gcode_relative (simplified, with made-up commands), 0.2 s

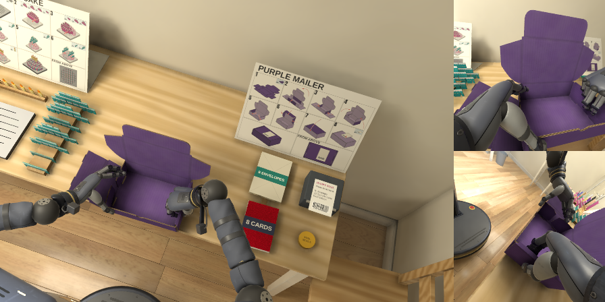R 474 -121 40, 0 -5 -100, -16 99 -4, 9, tips 14 34 124, 23 59 124, 6 57 124, -10 42 57, -22 41 53. L 466 89 73, 25 -67 -70, -97 -15 -20, 96, tips 15 18 119, 20 -106 124, 4 -113 122, -13 -113 119, -28 -110 98. Base. Camera 130 -278 1265, 44 6 -89, 31 -95 9

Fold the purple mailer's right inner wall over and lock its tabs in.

T1 G91 G1 X0.0 Y0.0 Z0.0 A0.0 B0.0 C0.0 S0.0
T2 G91 G1 X-0.7 Y0.1 Z-1.4 A-0.1 B0.7 C0.3 S96.0
T2 M100 (index) -0.1 5.5 3.3
T2 M100 (middle) 0.0 1.3 0.5
T2 M100 (ring) -0.2 7.8 3.0
T2 M100 (little) 0.0 8.2 5.4
